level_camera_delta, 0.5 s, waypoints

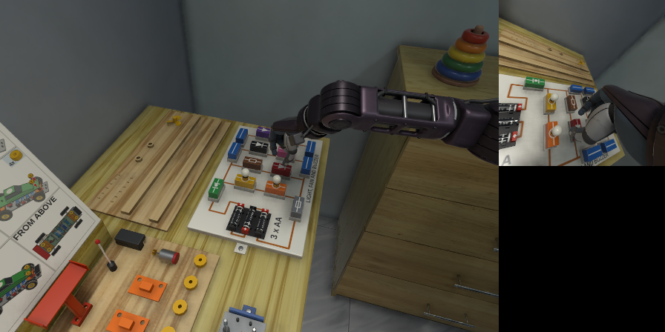R 75 448 492, -7 100 -3, -56 -1 83, 14, tips 13 21 104, 13 58 106, 5 36 62, -9 34 55, -18 33 50. Base. Camera 568, 1 70 72, 100 -2 0

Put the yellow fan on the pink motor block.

R501500500500500500499t500500500i500500500m500500500r500500500l500500500 B524469500
